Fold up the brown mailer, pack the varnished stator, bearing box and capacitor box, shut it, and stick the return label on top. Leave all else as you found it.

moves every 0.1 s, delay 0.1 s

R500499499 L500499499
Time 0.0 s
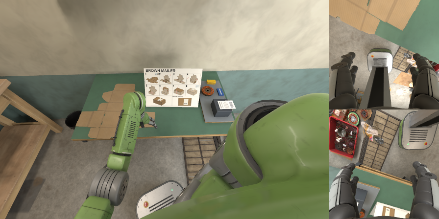C555 R593670315500600500409500458126t518426647i518574647m482574647r482426647e539627263 L470670335500600500591500542126t518574647i518426647m482426647r482574647e457622260 E475555

E510500
E535499
L499500498 E566498
E588498
E589498
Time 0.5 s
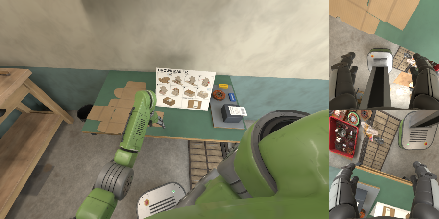C555 R608670294500600500403500477126t518426647i518574647m482574647r482426647e545627255 L491670339500600500597500523126t518574647i518426647m482426647r482574647e464622268 E487555

L499499499 E567498
hold
hold
hold
hold
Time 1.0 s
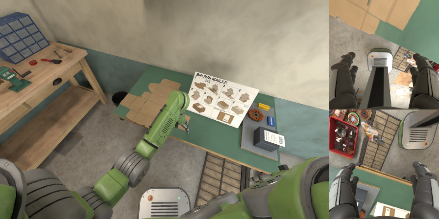C554 R619670268500600500400500500126t518426647i518574647m482574647r482426647e549628244 L516670338500600500600500500126t518574647i518426647m482426647r482574647e473622276 E500554

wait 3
B500503498
B501510495
R498499499 B503520489
B504530484
B506538479
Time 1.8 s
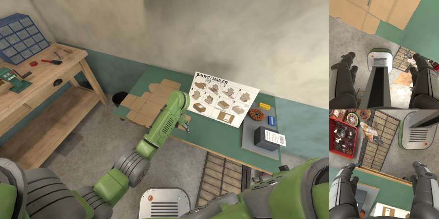C554 R618671268499600500400499500126t518426647i518574647m482574647r482426647e544628244 L514670339499600500600501500126t518574647i518426647m482426647r482574647e469622277 E500554

B507547475
B508554471
B509560467
B510564465
B511568463
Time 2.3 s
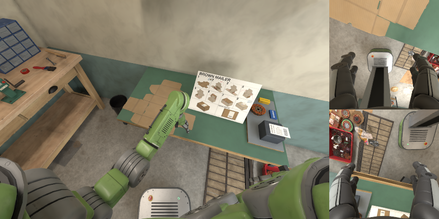C554 R619670268500600500400500500126t518426647i518574647m482574647r482426647e545628244 L516670339500600500600500500126t518574647i518426647m482426647r482574647e470622277 E500554

B511571462
B512571461
B511571462
B511569462
B510565465
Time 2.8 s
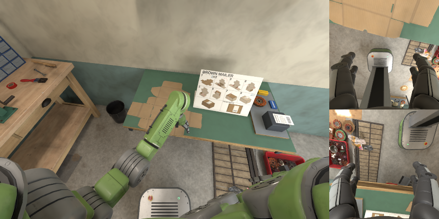C554 R619670268500600500400500500126t518426647i518574647m482574647r482426647e546628244 L516670338500600500600500500126t518574647i518426647m482426647r482574647e471622277 E500554

B510561467
B509556470
B507549473
B506540478
B504532483
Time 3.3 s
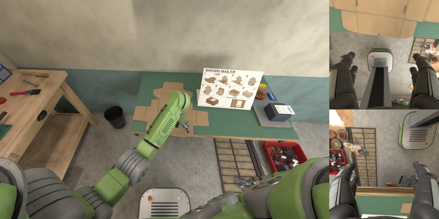C554 R620670268500600500400500500126t518426647i518574647m482574647r482426647e549628244 L517670338500600500600500500126t518574647i518426647m482426647r482574647e473622276 E500554

B503522488
B501513493
hold
hold
hold
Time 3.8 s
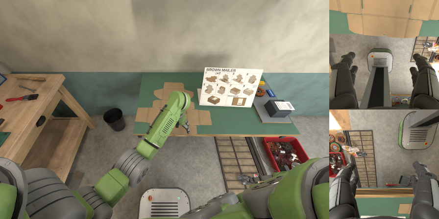C554 R620670268500600500400500500126t518426647i518574647m482574647r482426647e550628244 L516670338500600500600500500126t518574647i518426647m482426647r482574647e474622276 E500554

R500500499
hold
hold
hold
hold
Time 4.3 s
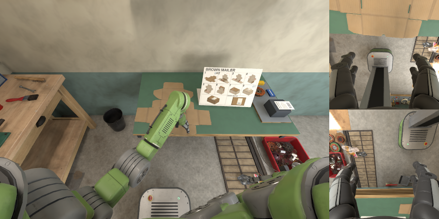C554 R619670268500600500400500500126t518426647i518574647m482574647r482426647e549628244 L516670338500600500600500500126t518574647i518426647m482426647r482574647e473622276 E500554

hold
hold
R500500498
R500500496498498499500
R502502493496496497500
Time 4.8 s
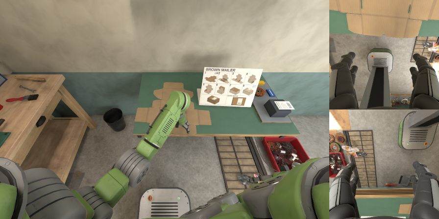C554 R619670268500600500400500500126t518426647i518574647m482574647r482426647e549628244 L516670338500600500600500500126t518574647i518426647m482426647r482574647e473622276 E500554

R505503490494495496500
R508505486493493495500
R511505483490490494500
R513505480488488493500
R516504478486486491500
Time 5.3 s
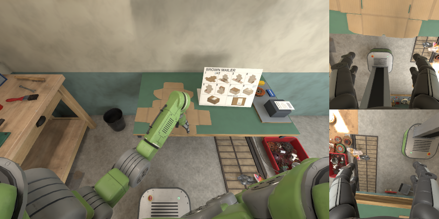C554 R624673261508599487401507486126t518426647i518574647m482574647r482426647e548629244 L516670338500600500600500500126t518574647i518426647m482426647r482574647e473622276 E500554

R519502477484484490500
R522500476481482490500
R525497477479480489500
R527494479477477489500
R529489482475475488500
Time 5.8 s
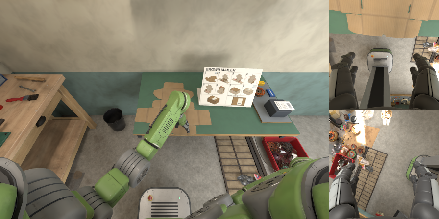C554 R636673249532588464413513453126t518426647i518574647m482574647r482426647e546632243 L516670338500600500600500500126t518574647i518426647m482426647r482574647e473622276 E500554

R531485487473473488500
R532481494471470488500
R532477502469469488500
R530475511467467488500
R527473522465466488500e490509492 Le500499500
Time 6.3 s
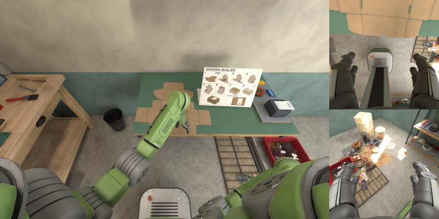C554 R653663246568556453448492415126t518426647i518574647m482574647r482426647e542634240 L516670338500600500600500500126t518574647i518426647m482426647r482574647e473622276 E500554

R523474533464464488500
R517475544463463487500
R509479554462462487500
R499485564461461487500
R489493571461460487500
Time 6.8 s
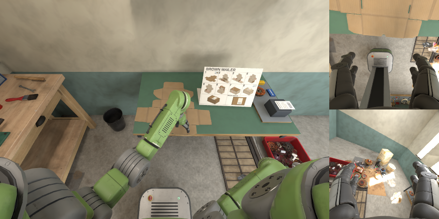C554 R664650268597516483496440420126t518426647i518574647m482574647r482426647e537636236 L516669338500600500600500500126t518574647i518426647m482426647r482574647e473621276 E500554

R477501577461459487500
R465511579460458487500
R454519577461457486500
R444524578464455485500
R437521581468454484500
